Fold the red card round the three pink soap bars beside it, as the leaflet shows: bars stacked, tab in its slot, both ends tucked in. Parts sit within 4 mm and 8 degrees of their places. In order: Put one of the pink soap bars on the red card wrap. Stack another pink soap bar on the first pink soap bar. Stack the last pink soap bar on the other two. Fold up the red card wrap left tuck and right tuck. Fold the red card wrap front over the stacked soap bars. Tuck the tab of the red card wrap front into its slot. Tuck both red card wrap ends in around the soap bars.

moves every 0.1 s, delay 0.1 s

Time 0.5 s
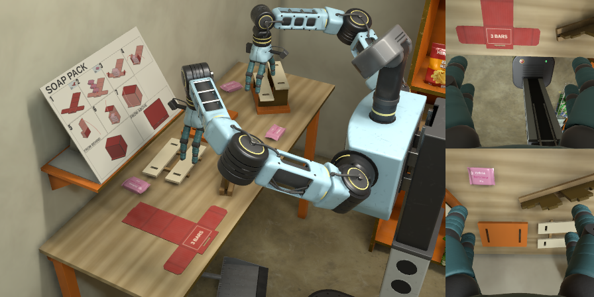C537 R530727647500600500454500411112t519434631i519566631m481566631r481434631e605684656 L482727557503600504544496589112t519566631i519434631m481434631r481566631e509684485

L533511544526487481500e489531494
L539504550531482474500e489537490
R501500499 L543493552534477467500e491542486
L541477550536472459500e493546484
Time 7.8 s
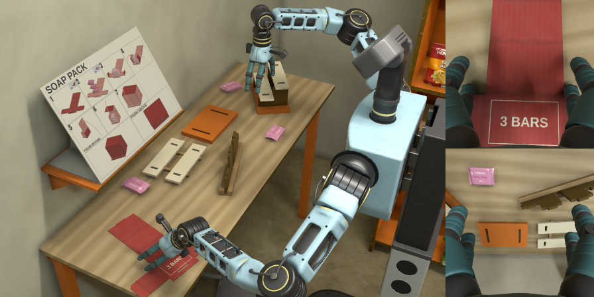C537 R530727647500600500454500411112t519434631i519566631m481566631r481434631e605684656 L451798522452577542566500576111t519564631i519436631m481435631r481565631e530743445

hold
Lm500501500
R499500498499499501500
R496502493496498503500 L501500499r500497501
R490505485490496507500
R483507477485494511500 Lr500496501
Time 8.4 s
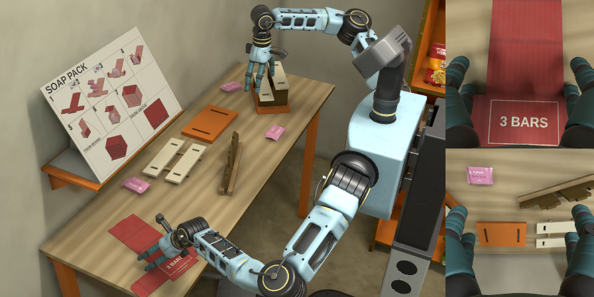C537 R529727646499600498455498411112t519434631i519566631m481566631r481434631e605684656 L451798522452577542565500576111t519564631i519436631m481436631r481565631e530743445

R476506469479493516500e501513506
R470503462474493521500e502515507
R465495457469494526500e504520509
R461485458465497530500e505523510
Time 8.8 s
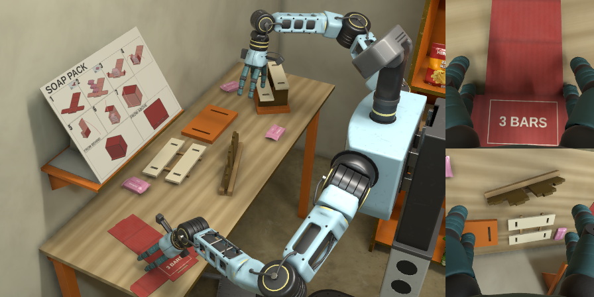C537 R522729638486597480463476410112t519434631i519566631m481566631r481434631e605689658 L451798522452577542565500576111t519564631i519436631m481436631r481564631e530743445

R457473464462502534500e508525510
R455461476461509537500e510527510
R455451495460517539500e514532511
R458446518458526537500e515532510
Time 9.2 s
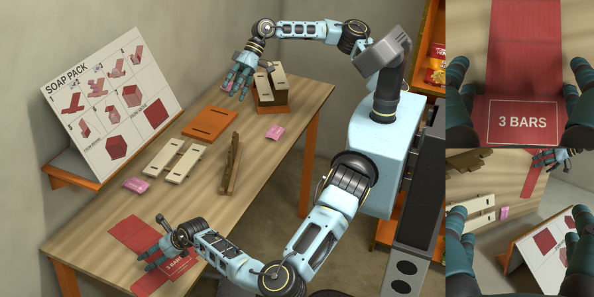C537 R507723623456570443482431429112t519434631i519566631m481566631r481434631e607696661 L451798522452577542565500576111t519564631i519436631m481436631r481564631e531743445

R465451534451536526500
R474468542438542509500
R484493547425543493500 Lr500498501
R494525553418543481500
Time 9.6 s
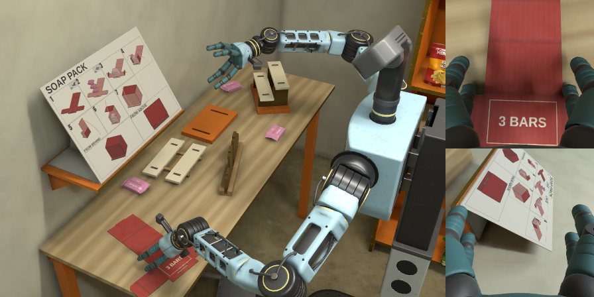C537 R491704628419513443500402479112t519434631i519566631m481566631r481434631e613707664 L451798522452577542565500576111t519564631i519436631m481436631r481564631e530743445

R507558556418544472500e520528502
R520583556424546466500e521526501
R531585564440546464500e519524500 Lr500498501
R538571572459540463500e513524498
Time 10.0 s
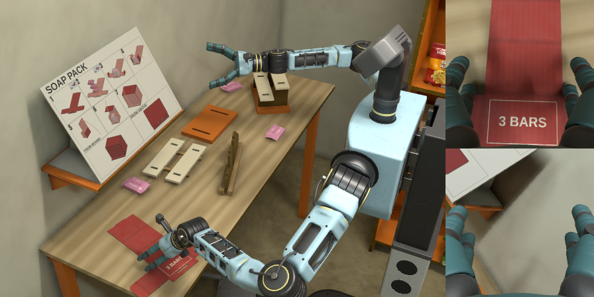C537 R490718651400506498495439579112t519434631i519566631m481566631r481434631e620717665 L451798522452577542565500576111t519564631i519436631m481436631r481564631e531743445

R545556568471530463500e512520498
R553550555476518462500e511519497
R568549547481510461500e517515497 Lr500499501
R588548548488503458500e526508497
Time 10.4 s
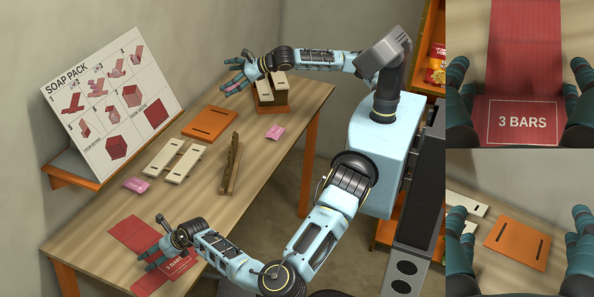C537 R505742675418552524513477596112t519434631i519566631m481566631r481434631e626724665 L451798522452577542566500576111t519564631i519436631m481436631r481564631e530743445

R603542546494496457500e532500497
R606530537495490459500e531495497 Lr500499500
R597517524494487464500e526491497
R583506513493485470500e521490497
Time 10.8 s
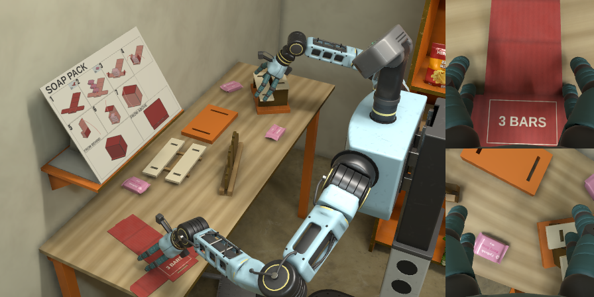C537 R539758690453587515502484599112t519434631i519566631m481566631r481434631e637725663 L451798522452577542566500576111t519564631i519436631m481436631r481563632e530743445

R568499505492486476500e514490498
R553495501493488482500e510494498
R537494499494491488500
R523495499496494493500 Lr500500499
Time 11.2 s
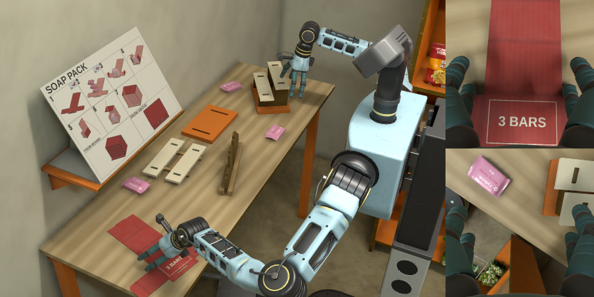C537 R563759693478597502484494598112t519434631i519566631m481566631r481434631e645721662 L451798522452577542565500576111t519564631i519436631m481436631r481563632e530743445

R512497499498497496500
hold
hold
hold
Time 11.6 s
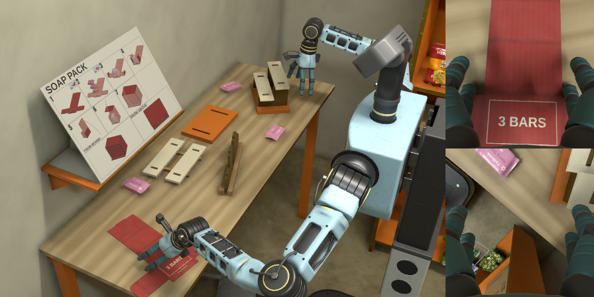C537 R571758693486599497476500597112t519434631i519566631m481566631r481434631e646719662 L451798522452577542565500576111t519564631i519436631m481436631r481563631e530743445

Lr500501500
hold
hold
R502499498
Lr500500501
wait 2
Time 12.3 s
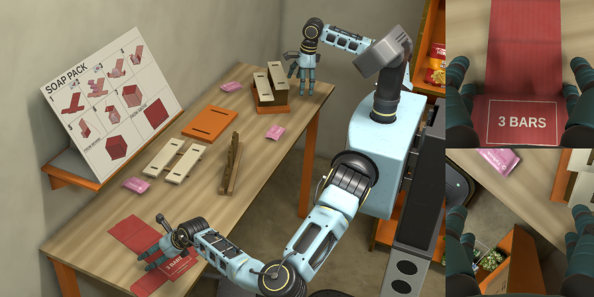C537 R571758692487599497477500597112t519434631i519566631m481566631r481434631e646719662 L451798522452577542565500576111t519564631i519436631m481436631r481564631e530743445

L501498501r500499500
L507488505500503500500
L517477512499507499500t500497500i500503500m500503500r500497500
L534476525497515497500t500496501i500506502m500506502r500496502
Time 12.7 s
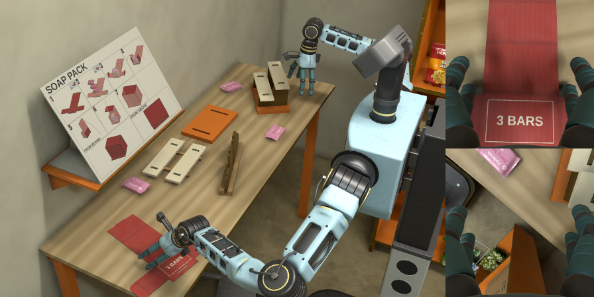C537 R571758692487599497477500597112t519434631i519566631m481566631r481434631e646719662 L452796523453577542567500574111t519564631i519436631m481436631r481563631e530743445

L550482537495523495500t500494501i500509502m500508502r500493502
L560489546493528495500t500499500i500502500m500501500r500499500
L564491549493529495500t500497501i500505501m500505501r500495501
L565492550492530495500t500498499i500500498m500501498r500500498
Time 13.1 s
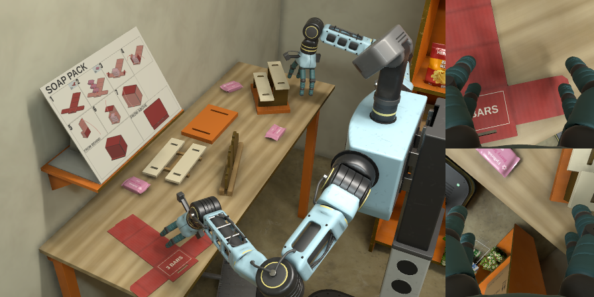C537 R571758692487599497477500597112t519434631i519566631m481566631r481434631e646719662 L470790536469582548584501554100t519559632i519443632m481442632r481559633e529741445

L564492550492530496500t500497499i500502499m500502499
L564492550491530497500t500497499i500501499m500501499r500500498
L564492551491530497500t500496500i500503500m500504500r500497500
L564491552491530498500i500503500r500496500e479518554
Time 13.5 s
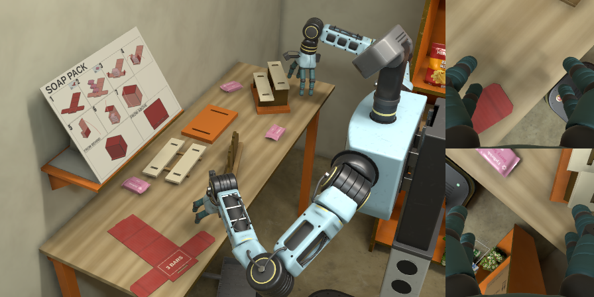C537 R571758692487599497477500597112t519434631i519566631m481566631r481434631e646719662 L493788554489588546598501521094t519555631i519445631m481444631r481557631e525748455

L563491553491530499500m500502500
L562491553491530500500t500494501i500508501m500507501r500492501
L561491554491530501500t500495500i500504500m500504500r500496500
L560491555491530502500i500504500r500496500
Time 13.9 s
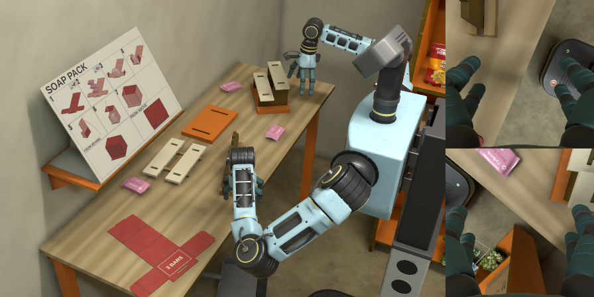C537 R571758692487599497477500597112t519434631i519566631m481566631r481434631e646719662 L516785573505593536599501484084t519550632i519450632m481450632r481551632e518754476

L559492556492530503500t500497499i500503499m500502499r500497499
L557492557492530504500m500503499r500497499
L556492558492530504500t500495500i500504500m500504500r500496500
L553491556493528505500i500504500m500505500r500495500
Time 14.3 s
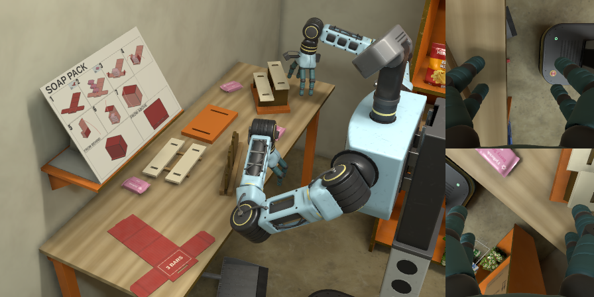C537 R571758693487599497477500597112t519434631i519566631m481566631r481434631e646719662 L537783593512597521586501449076t519546631i519454631m481453631r481547631e517754506

L549492552495526505500t500496500i500505500r500495500
L540493542497521504500t500494500i500510500m500509500r500491500
L531495532498516503500t500501500i500501500m500501500r500499500
L518497518499510502500t500502500i500498500
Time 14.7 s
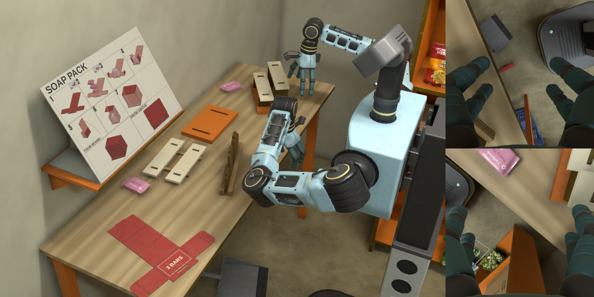C537 R571758693487599497477500597112t519434631i519566631m481566631r481434631e646719662 L553780611511599510567500425063t519540631i519461631m481460631r481540631e525746532

R500499498
L501499501
hold
hold
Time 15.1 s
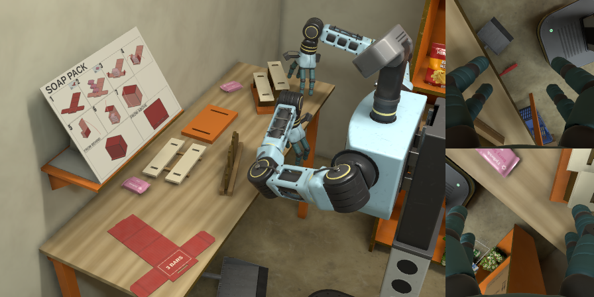C537 R571758693487599497477500597112t519434631i519566631m481566631r481434631e646719662 L557780614510599508562500421068t519542631i519458631m481458631r481542631e529743538

hold
B501496502
B502489506
B502480512
B503472516
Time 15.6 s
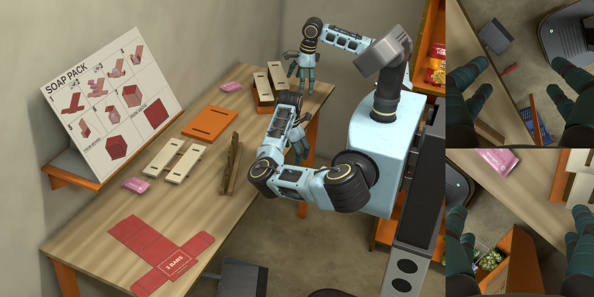C537 R571757693487599497476500597112t519434631i519566631m481566631r481434631e646719664 L556780615510599509562501422069t519543631i519458631m481458631r481542631e530743539

B505465520
B506459523
B507454526
B508449529
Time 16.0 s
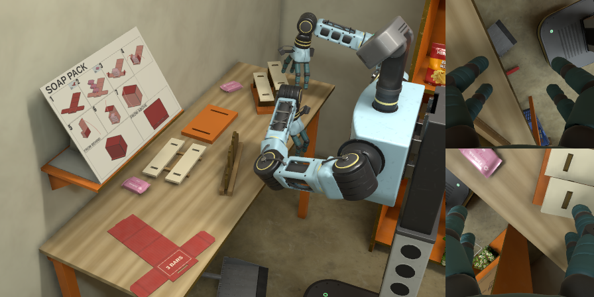C537 R566758705487599496470500595112t519434631i519566631m481566631r481434631e643719680 L557780626510599509567500426069t519543631i519458631m481458631r481543631e535743548

B509446531
B509444532
B509443532
B508443532
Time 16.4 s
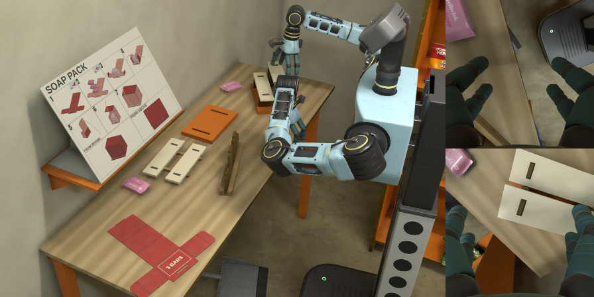C537 R559758720487599495463500593112t519434631i519566631m481566631r481434631e637719704 L556780641509599510573500431069t519543631i519458631m481458631r481543631e541743563

B508445532
L501499498 B508447530
B508451528
B507455525
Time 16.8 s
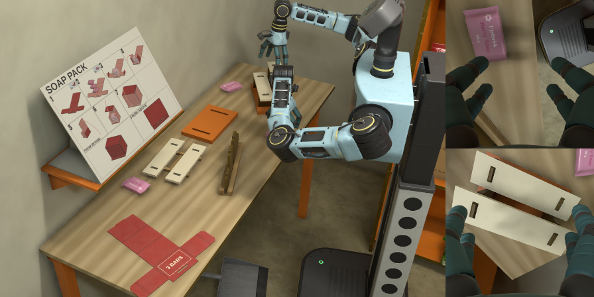C537 R548758740488599493453500588112t519434631i519566631m481566631r481434631e628719729 L553780660508599511580500439069t519543631i519458631m481458631r481543631e546743579

B506461522
B504468519
B503475515
B502483510
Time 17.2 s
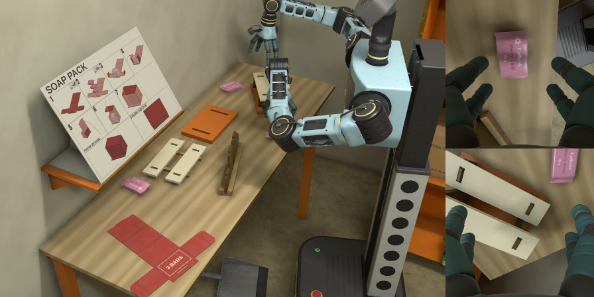C537 R539758752488599492447500585112t519434631i519566631m481566631r481434631e620719746 L550780673507599511584500445069t519543631i519458631m481458631r481543631e548743591

B502491505
hold
hold
hold
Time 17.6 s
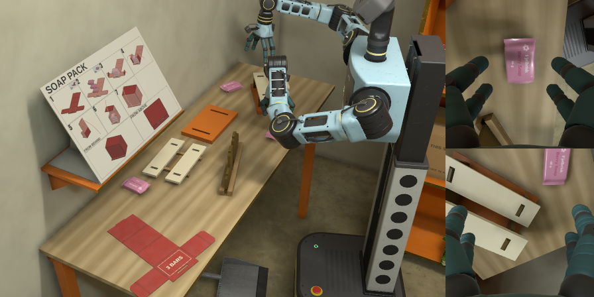C537 R536758755488599492445500584112t519434631i519566631m481566631r481434631e617719751 L549780676507599512585500447069t519543631i519458631m481458631r481543631e549743594

hold
hold
hold
hold
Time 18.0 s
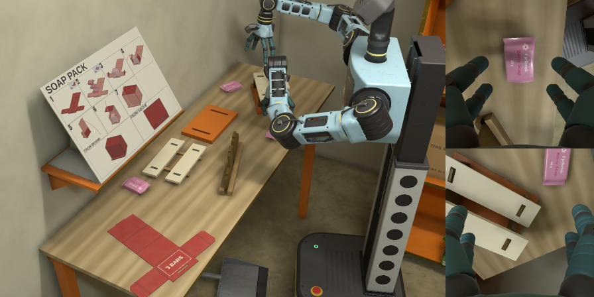C537 R537758754488599492445500584112t519434631i519566631m481566631r481434631e618719751 L549780676507599512585500447069t519543631i519458631m481458631r481543631e549743595

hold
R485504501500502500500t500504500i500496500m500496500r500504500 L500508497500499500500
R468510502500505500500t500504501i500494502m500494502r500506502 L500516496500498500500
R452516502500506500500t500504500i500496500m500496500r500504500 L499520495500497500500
